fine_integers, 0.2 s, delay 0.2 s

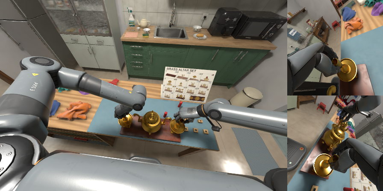R 379 -197 208, 0 0 -100, 17 99 0, 23, tips 17 26 123, 25 66 125, 6 65 124, -13 42 57. L 384 167 208, -1 1 -100, 41 -91 -2, 23, tips 17 -27 123, 25 -68 125, 6 -65 124, -14 -43 56. Base. Camera 125 7 772, 60 7 -80, 11 -99 0
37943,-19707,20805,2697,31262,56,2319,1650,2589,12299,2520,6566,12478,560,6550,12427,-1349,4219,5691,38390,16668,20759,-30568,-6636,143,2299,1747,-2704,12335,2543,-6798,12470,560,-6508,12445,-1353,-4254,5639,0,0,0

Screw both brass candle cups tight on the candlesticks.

37932,-19720,20807,2389,31256,-84,929,1650,2684,12300,2520,6462,12477,560,6446,12427,-1327,4144,5755,38370,16769,20757,-30487,-7078,102,925,1748,-2801,12336,2543,-6697,12470,560,-6405,12444,-1338,-4212,5658,-3,2,-1
